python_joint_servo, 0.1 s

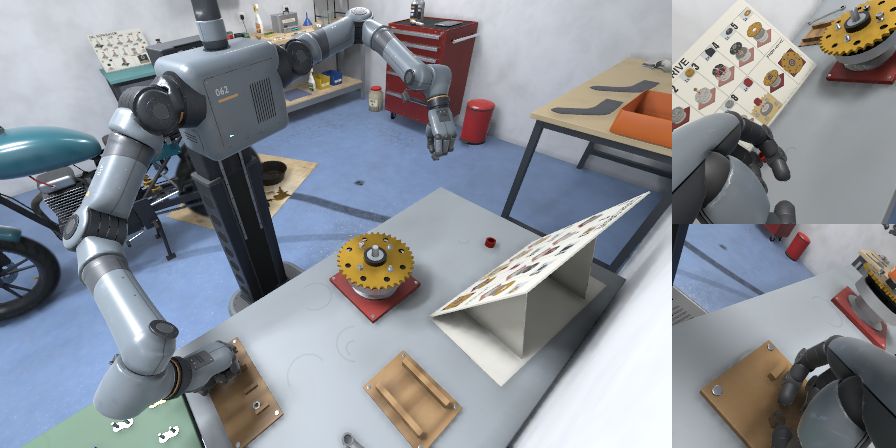R joints 8 52 -1 80 89 -94 -94, 453 -446 11, 0 0 -100, -2 100 0, 8, tips 18 29 108, 25 64 109, 6 44 74, -13 40 67. L joints 25 101 -36 117 107 -39 -19, 517 348 181, -1 -1 -100, -76 65 0, 8, tips 17 -29 108, 25 -63 109, 6 -44 75, -13 -40 67. Torso joints 733. Base. Camera 851 -486 668, -51 56 -66, 77 63 -6
right.servo_j([0.145, 0.915, -0.025, 1.396, 1.554, -1.639, -1.646])
right.gripper.move(0.008)
right.move_thumb(0.018, 0.029, 0.108)
right.move_index(0.025, 0.064, 0.109)
right.move_middle(0.006, 0.044, 0.074)
right.move_ring(-0.013, 0.040, 0.067)
left.servo_j([0.431, 1.754, -0.628, 2.050, 1.865, -0.677, -0.331])
left.gripper.move(0.008)
left.move_thumb(0.017, -0.029, 0.108)
left.move_index(0.025, -0.063, 0.109)
left.move_middle(0.006, -0.044, 0.075)
left.move_ring(-0.013, -0.040, 0.067)
torso.move(0.733)
base.move(0.000, 0.000, 0.000)

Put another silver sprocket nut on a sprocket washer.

right.servo_j([0.147, 0.912, -0.029, 1.391, 1.550, -1.634, -1.651])
right.gripper.move(0.009)
right.move_thumb(0.018, 0.028, 0.108)
right.move_index(0.025, 0.063, 0.109)
right.move_ring(-0.013, 0.040, 0.066)
left.servo_j([0.430, 1.755, -0.628, 2.049, 1.866, -0.677, -0.332])
left.move_index(0.025, -0.064, 0.109)
left.move_middle(0.006, -0.044, 0.074)
left.move_ring(-0.013, -0.040, 0.066)
